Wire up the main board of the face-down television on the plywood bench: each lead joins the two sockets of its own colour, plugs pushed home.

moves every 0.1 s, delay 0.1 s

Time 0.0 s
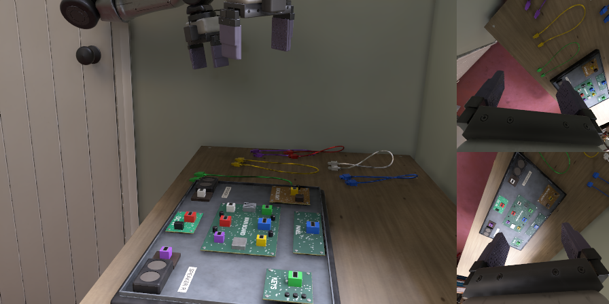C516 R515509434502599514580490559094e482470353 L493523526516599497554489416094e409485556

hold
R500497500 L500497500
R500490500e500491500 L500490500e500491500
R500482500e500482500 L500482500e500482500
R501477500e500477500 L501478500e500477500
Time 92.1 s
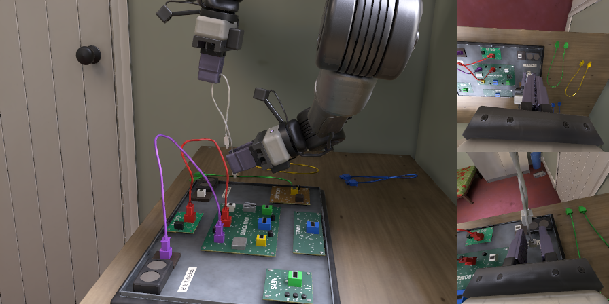C516 R505563456411543517519499598019e542499379 L494524459483599504528500596001e485470537

hold
hold
hold
hold
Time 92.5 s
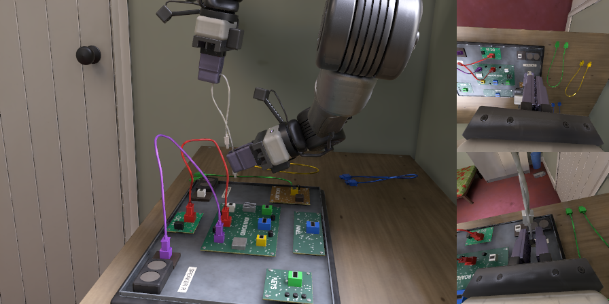C516 R505563456411543517519499598013e542499379 L494524459483599504528500596001e485470537

R496500497 L501503501501500501500
R491501494500500502500 L502507503501500502500
R483502488500499503500 L504513505501500503500
R478502485500499503500 L505518507501500503500
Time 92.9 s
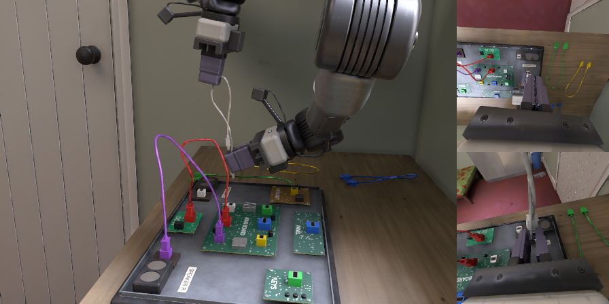C516 R504563455411542517519499598013e541499378 L494525460482598505528500596001e486470537

R476503485500498503500 L505520507501500504500
R477505487 L505519507501500504500
R480505493 L505515506501500503500
R485504497 L503510504
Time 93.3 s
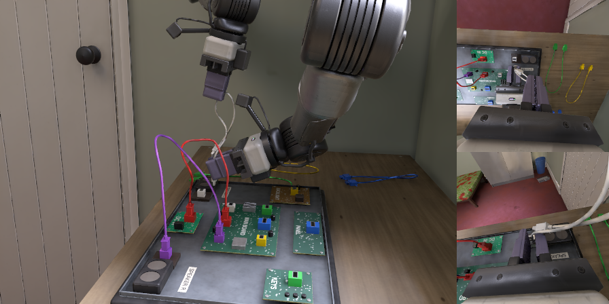C516 R494564449409538515517500599013e536498376 L497533463477597507528500596001e487470537

R490503499499499500500 L501505502500500501500
R495502500
R498500501500500500500
hold
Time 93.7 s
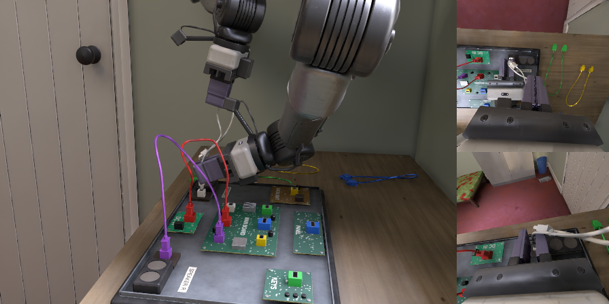C516 R489566448409538514516500599013e534498377 L497536464475596507528500596001e488470537

hold
hold
hold
R500501500
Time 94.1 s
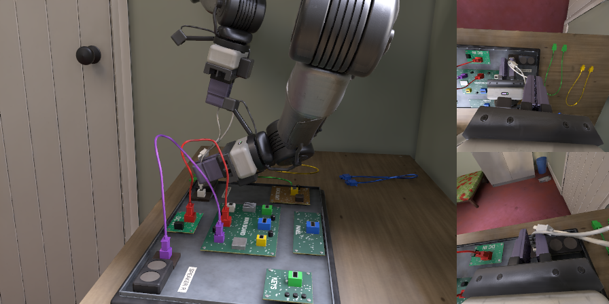C516 R489566448409538515516500599013e534498377 L497536464475596507528500596001e488470537

R500502500
R501503500
R501505500
R501507500
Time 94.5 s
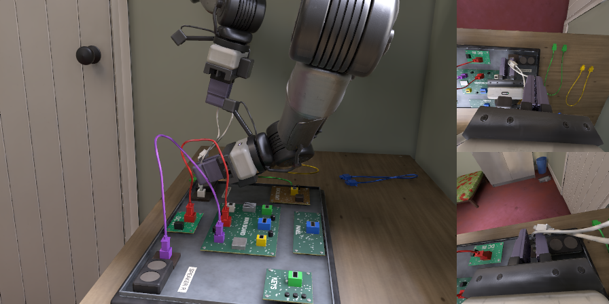C516 R489566448409538515516500599013e534498377 L497536464475596507528500596001e488470537

R500508500
R500509499
R500507499
R500508499
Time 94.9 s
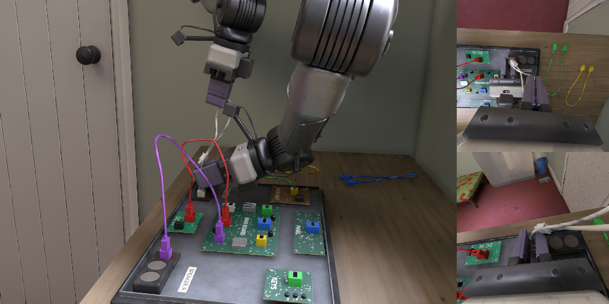C516 R489568448408537515516500599013e534498379 L497536464475597507528500596001e488470537

hold
hold
R500504500500500499500
R500501500500500500517
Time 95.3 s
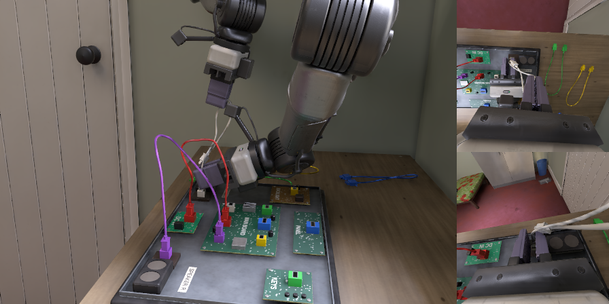C516 R489568448408536515516500599013e535498380 L497536464475596507528500596001e488470537

R500500500
hold
hold
hold
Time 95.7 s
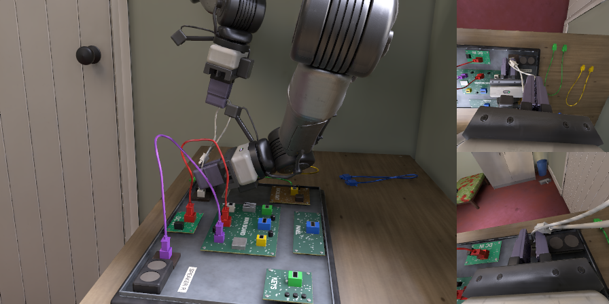C516 R489568448408536515516500599015e535498380 L497536464475596507528500596001e488470537

hold
hold
R502498500
R505496499
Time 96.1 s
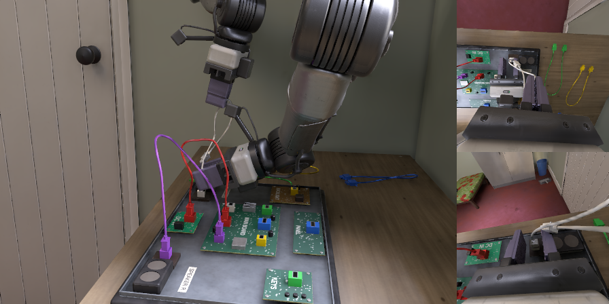C516 R489568448408536515516500599030e535498379 L497536464475596507528500596001e488470537

R512494498500500499500
R518491499
R526489504500499498500
R532490509500498498500
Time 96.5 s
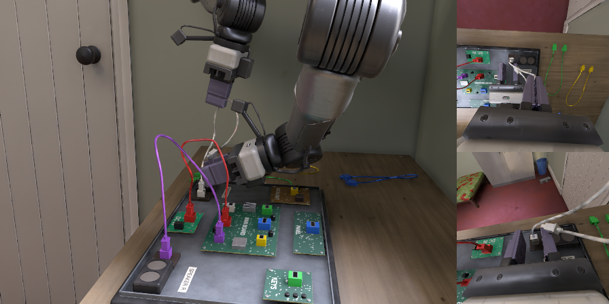C516 R494566448408537515516500599030e536498376 L497536464475596507528500596001e488470537

R536492516
R537495519499499499500
R534498520
R528500518500499500500
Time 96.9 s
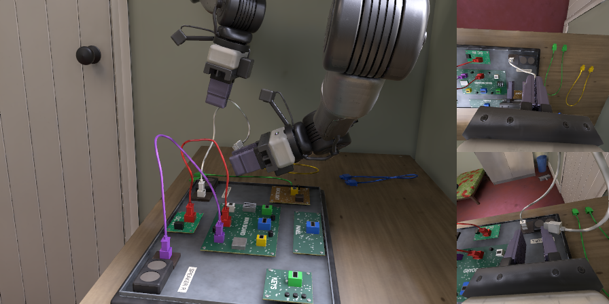C516 R509562453409540513514500599030e544500379 L497536464475597507528500596001e488470537

R519500513
R512500508
R506500503
hold
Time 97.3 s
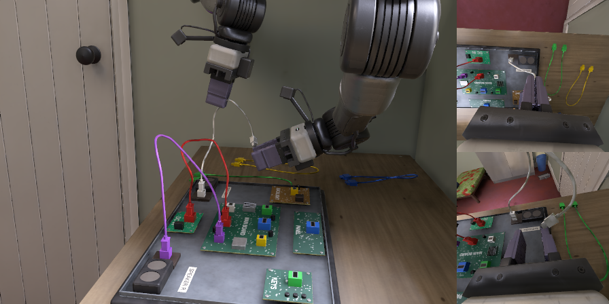C516 R518562459409540512513500599030e550500385 L497536464475596507528500596001e488470537

hold
hold
hold
hold
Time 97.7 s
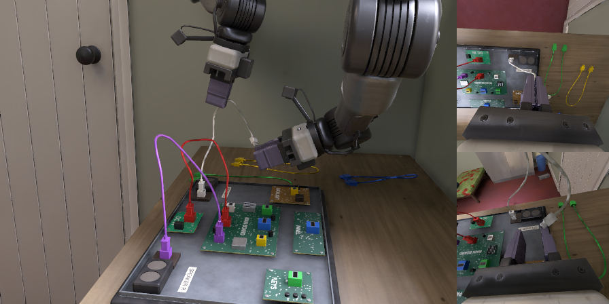C516 R518562460409540512513500599030e550500386 L497536464475596507528500596001e488470537

hold
hold
R500502498 L499500499
R501503496 L498499498
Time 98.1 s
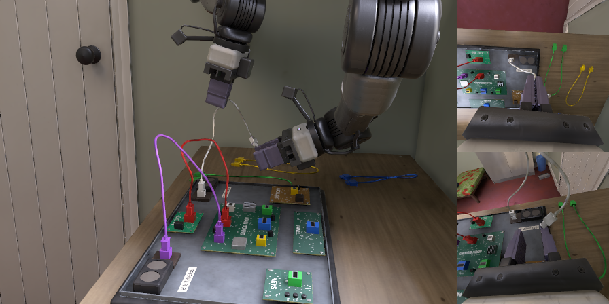C516 R518562460409540512513500599030e550500386 L497536464475596507528500596001e488470537

R502504493 L496499496
R502505492 L494499495
R501505493 L493500494
R501503495 L493500494
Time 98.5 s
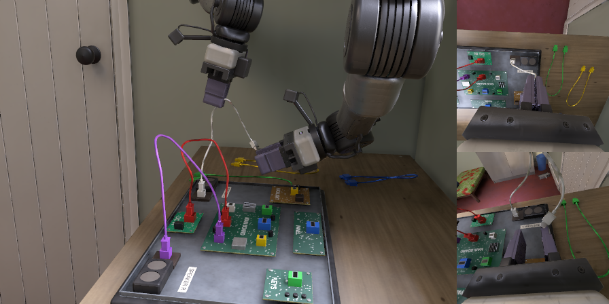C516 R519563458409540512513500599030e551500384 L496535463475597507528500596001e487471536

L495499496
L497499498
R500500500
hold
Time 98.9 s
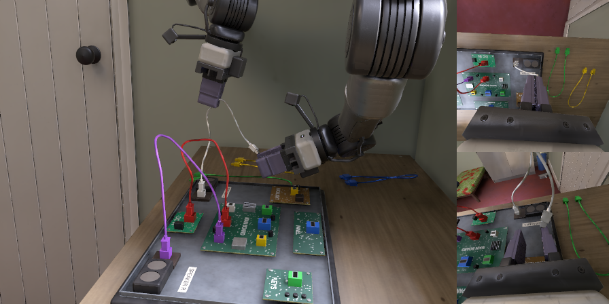C516 R519564456409540512513500599030e551500383 L494535461475597507528500596001e487472535

hold
hold
hold
hold
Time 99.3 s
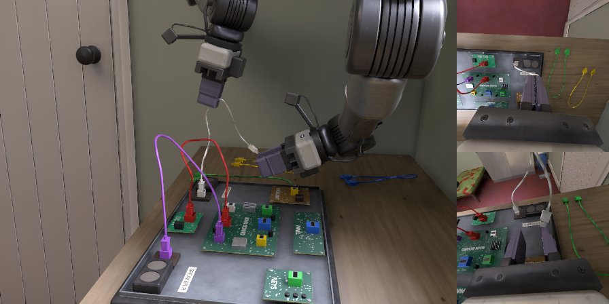C516 R519564456409540512513500599030e551500383 L493535461475596507528500596001e487472535

R502501500 L500500499
R506501499
R510501498
R513501497
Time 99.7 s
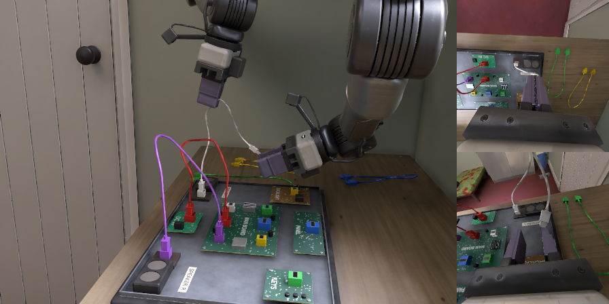C516 R520565456409540512513500599030e551500383 L493535461475596507528500596001e487472535

R513502497
R510501498
R503499500
R495496501
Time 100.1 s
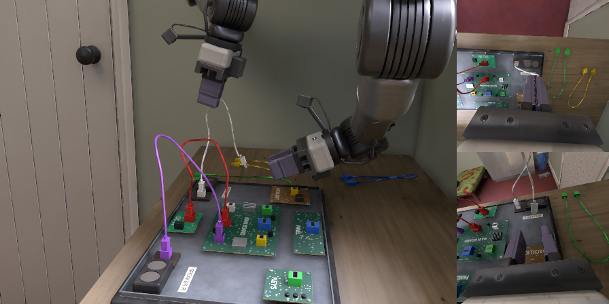C516 R525565455409540512513500599030e554500383 L493535460475597507528500596001e487472535

R487494502
R483494503
R482494503
R484494503
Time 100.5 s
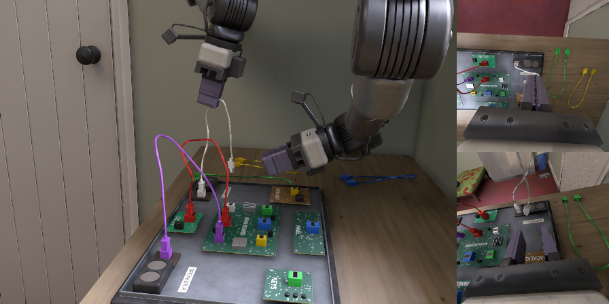C516 R521563455409540512513500599030e551500382 L493535460475596507528500596001e487472535

R488495502
R492497501
hold
hold
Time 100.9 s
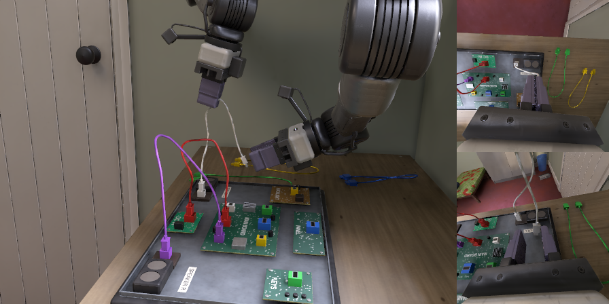C516 R516561456409540512513500599030e548500381 L493535460475596507528500596001e487472535

hold
hold
hold
hold
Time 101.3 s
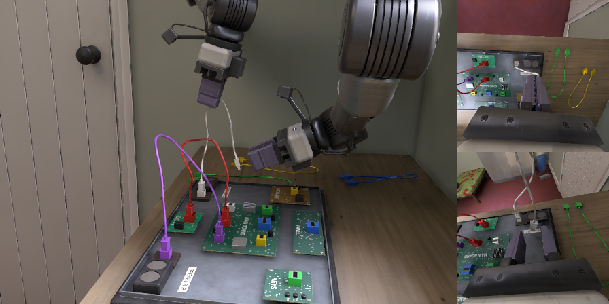C516 R515561456409540512513500599030e548500381 L493535460475596507528500596001e487472535

hold
hold
hold
hold
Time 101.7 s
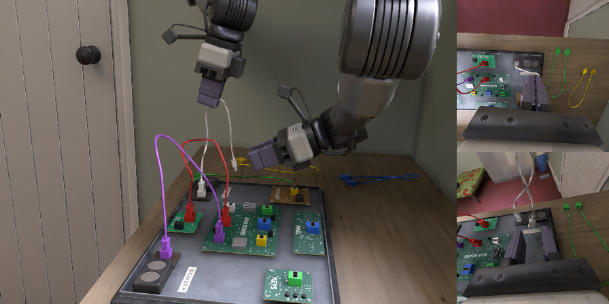C516 R515561456409540512513500599030e548500381 L493535460475596507528500596001e487472535

hold
hold
hold
hold
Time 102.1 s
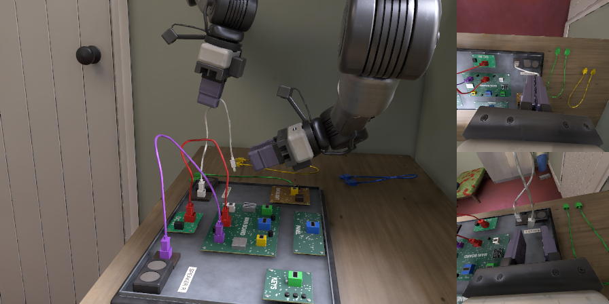C516 R515561456409540512513500599030e548500381 L493535460475596507528500596001e487472535

R499500501499500499500
R498500501497500498500
R496499501493500497500
R494499501490500497500
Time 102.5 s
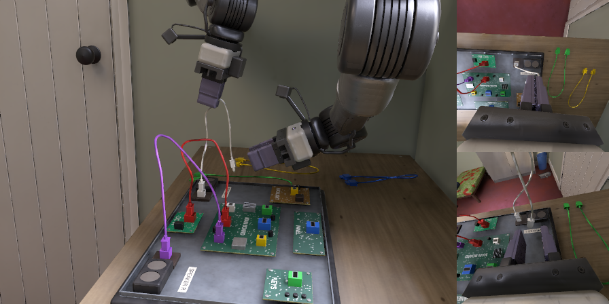C516 R515561456410541511513502599030e548500382 L493535460475596507528500596001e487472535

R493499501488500496500
R492500502486500495500
R491500502486501495500
R490499502487501495500
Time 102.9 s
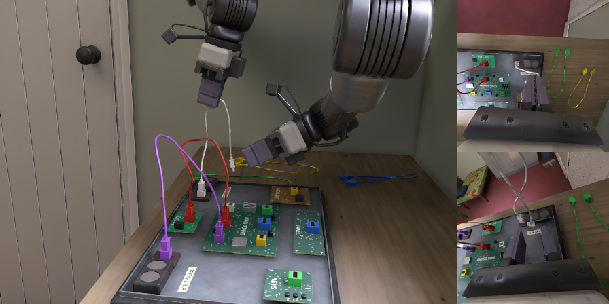C516 R512561457412548503514518597030e547500384 L493535460475596507528500596001e487472535

R488499501490500496500
R487499502493500497500
R487500502496500498500
R488500501
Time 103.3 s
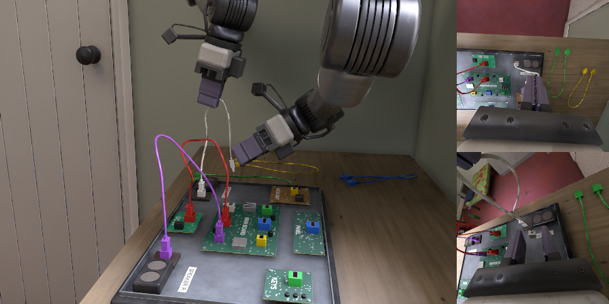C516 R507561458415553496516532593030e544500386 L493535461475596507528500596001e487472535

R492500501499500500500
hold
R499500500
R500500500500500500470
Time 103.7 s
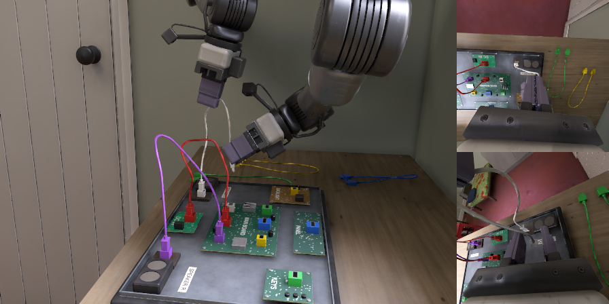C516 R504561458416553495516534593030e542499387 L493535460475596507528500596001e487472535

hold
hold
hold
hold
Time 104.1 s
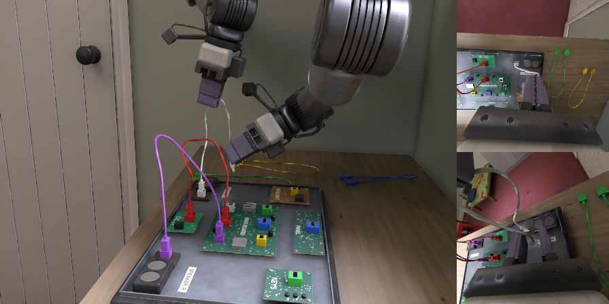C516 R504561458416553495516534593019e542499387 L493535461475596507528500596001e487472535

hold
hold
hold
R500500496502500501500 L499503498
R501501490505500502500 L498506495
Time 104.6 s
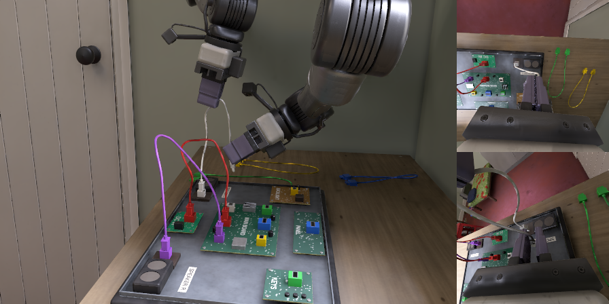C516 R504560458416553495516534593013e542499387 L493535460475596507528500596001e487472535

R502502481509500503500 L496510489
R503501474512500505500 L495513485
R503501469515500506500 L494517481
R504502466516500507500 L493521478
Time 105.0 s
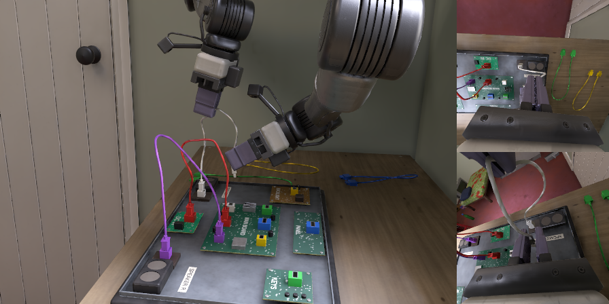C516 R505561451413550501515523596013e542499378 L492539457475596507528500596001e487475531

R504503465515500506500 L493523476
R503505466512500505500 L493522477
R501506472508501503500 L493519480
R498507480504502502500 L494515484e497513482
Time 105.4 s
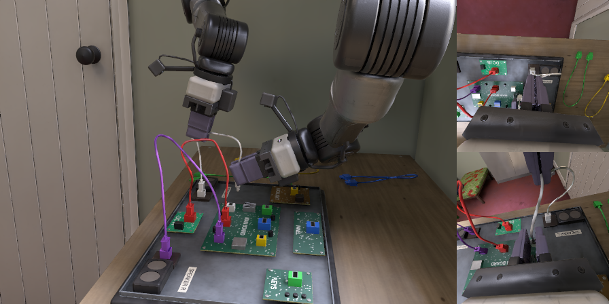C516 R506562437409541511514504599013e543498364 L489548447475596507528500596001e488483522

R494506488 L496511489e496509487
R492505494 L498507493
R493503499 L499503497
R495502501500501500500
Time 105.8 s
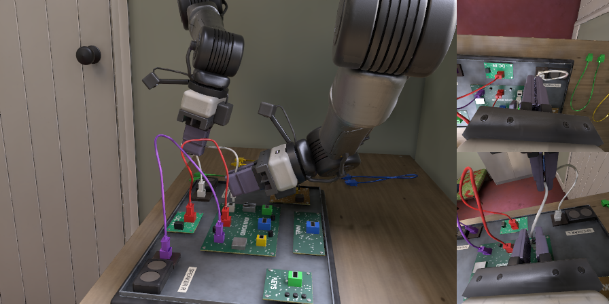C516 R504565430409539514516500599013e542497360 L487554441475596507528500596001e487487516

L500500500
R499500500500500500500
hold
hold
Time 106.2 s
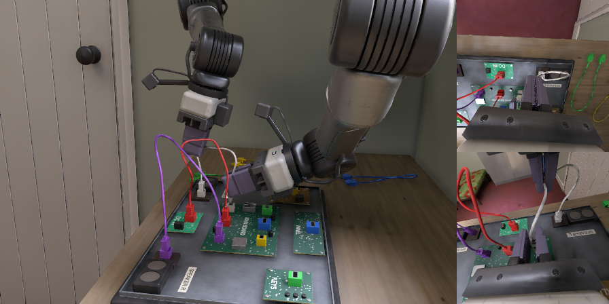C516 R503565431409539515516500599013e541497360 L487554441475596507528500596001e487487516

hold
R500501500
R501503500
R501504500
R500505500
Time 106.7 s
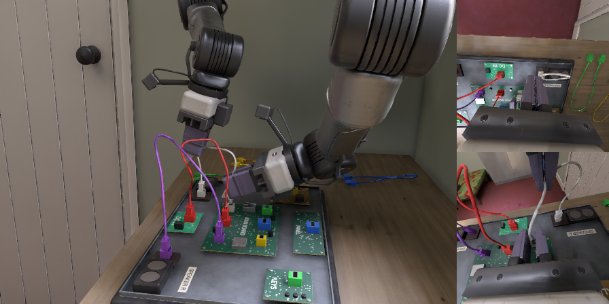C516 R503566431409539515516500599013e541497360 L487554441475596507528500596001e487487516

R500506500
R500507500500500500500
R500509500
R500509500
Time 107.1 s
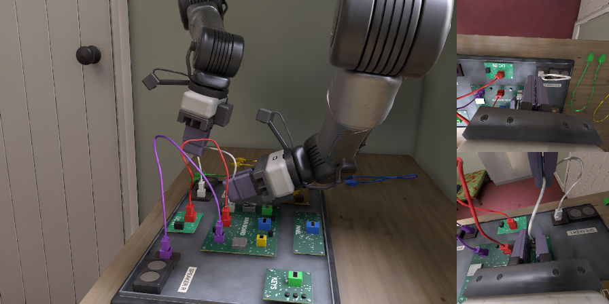C516 R503568431408537515516500599013e541497362 L487554441475597507528500596001e487487516

R500508499
R500507500500500499500
L500500501501501500500
hold
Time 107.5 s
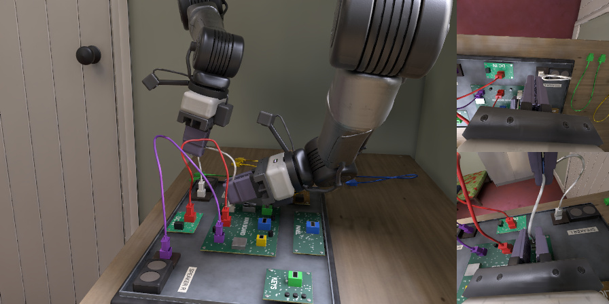C516 R503568431408536515516500599013e541497363 L487554441475596507528500596001e487487516

L500499501500500500500
R500506500
R500503500500500499500
R500500500500500500517 L500500500500500500520
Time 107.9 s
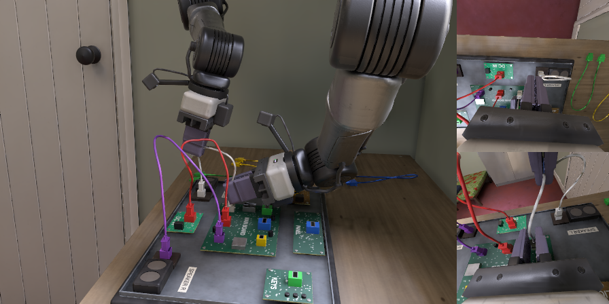C516 R503568431408536515516500599013e542497363 L487554441475596508529500596001e487487516

hold
hold
hold
hold
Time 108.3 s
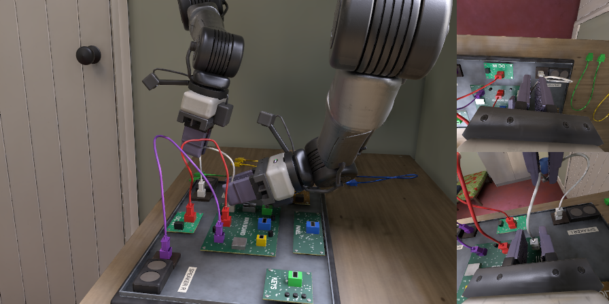C516 R503568431408536515516500599029e542497363 L487554441475596508529500596017e487487516

hold
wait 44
L500499500
R502498500 L501494500
R505496499 L502488500
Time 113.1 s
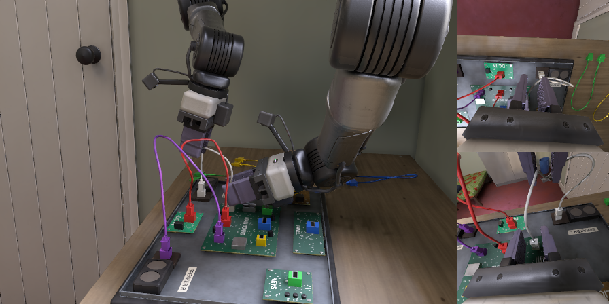C516 R503568431408536515516500599030e542497363 L487553441475596508529500596021e487487516

R511493498 L504477499
R517490496500500499503 L505467499
R524487493500500498500 L507462500500498501500
R529487489499500498500 L509463504501496502500e502495507
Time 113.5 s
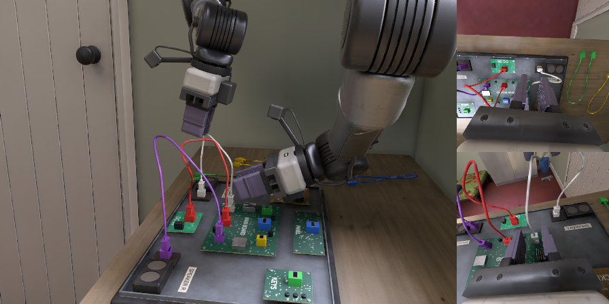C516 R509565430408537515516500599030e543497360 L489542441475596508529500596021e489486517

R534489485499500498500 L512472509501492504500e500493510
R536493482 L516483514501489506500e499491513
R533497482 L521493518501486507500
R528499484 L523498519501484508500
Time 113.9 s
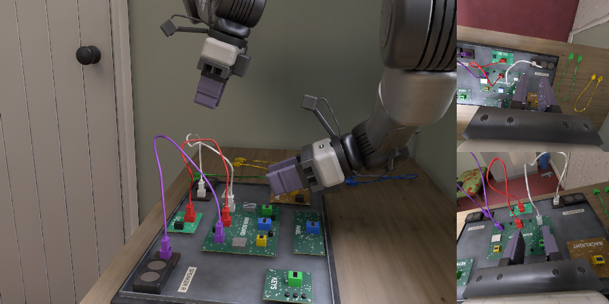C516 R523561423409540514516500599033e550495352 L495532446468594505516500599021e490483522

R520500489 L523500520500483508500
R513500493 L523500520500483508500
R506500497 L523500521500484508500
L524500520499484509500
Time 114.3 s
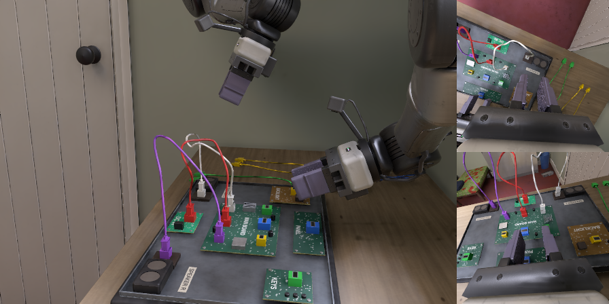C516 R531561419409540514516500599033e555494348 L505531454456590496491501600021e489478528

L525499519498484508500
L524499519498483508500
L524501519498483508500
L524503519497484508500
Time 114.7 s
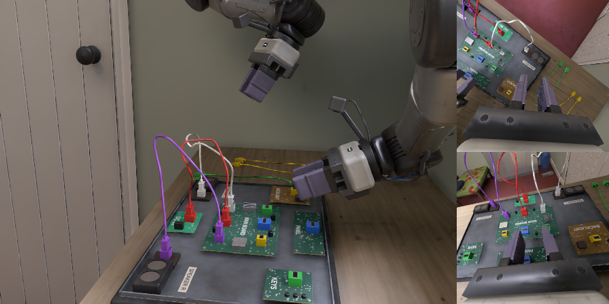C516 R531561419409540514516500599033e556494348 L515531462448583481467501594021e489474532

L523510517497485507500
L521519516497486506518
L519531514497487505500
R500500500 L518540513497489505500
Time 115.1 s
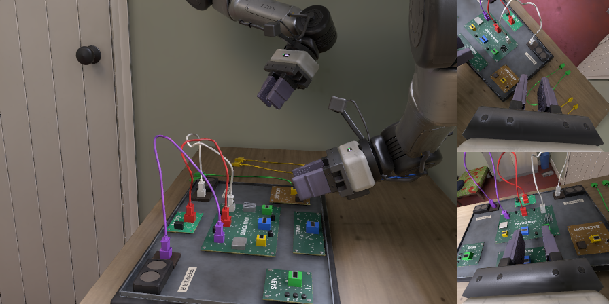C516 R531561419409540514516500599033e556494348 L524537470446577466447500585022e489473533

L517546512497489504500
L516547512497489504500
L514544512498490503500
L513538510498492503500
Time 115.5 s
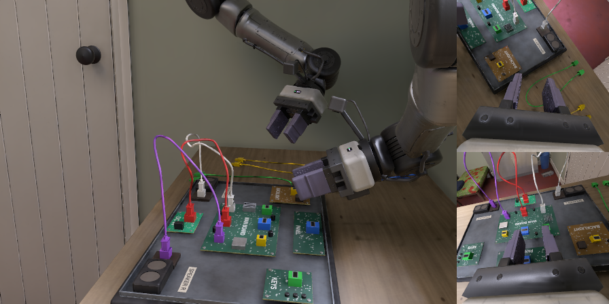C516 R531561419409540514516500599033e556494348 L531556475447571453434500575039e493478526

L510528507499494502500
L506518504499496501500
L502508503
hold
